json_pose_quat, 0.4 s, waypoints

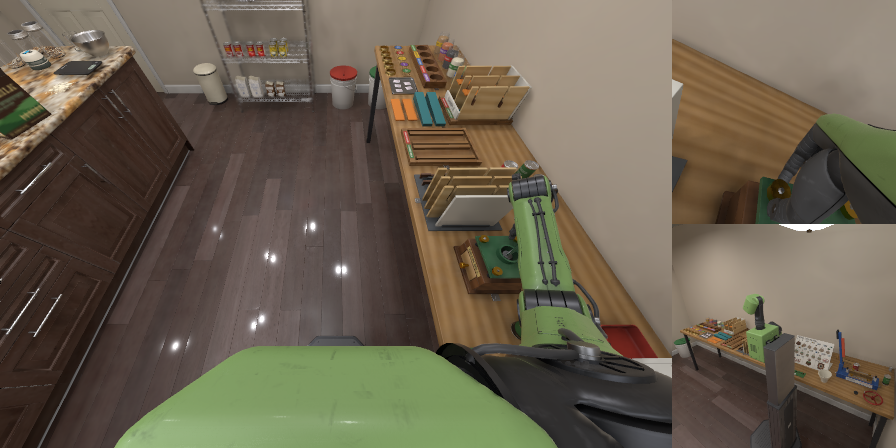R 449 -563 130, 0 0 -100, -32 -95 0, 8, tips 15 30 124, 15 63 125, 7 45 63, -10 43 56. Base. Head 0 58. Camera 119 0 736, 53 0 -85, 0 -100 0
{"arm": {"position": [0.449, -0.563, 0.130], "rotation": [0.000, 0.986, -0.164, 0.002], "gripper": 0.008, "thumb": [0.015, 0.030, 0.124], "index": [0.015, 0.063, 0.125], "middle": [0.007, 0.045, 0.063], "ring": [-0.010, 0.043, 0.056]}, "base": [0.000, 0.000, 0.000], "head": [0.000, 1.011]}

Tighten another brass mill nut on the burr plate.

{"arm": {"position": [0.448, -0.563, 0.130], "rotation": [0.001, 0.986, -0.164, 0.002], "gripper": 0.015, "thumb": [0.010, 0.026, 0.124], "index": [0.019, 0.068, 0.125], "middle": [0.007, 0.044, 0.067], "ring": [-0.010, 0.042, 0.059]}}
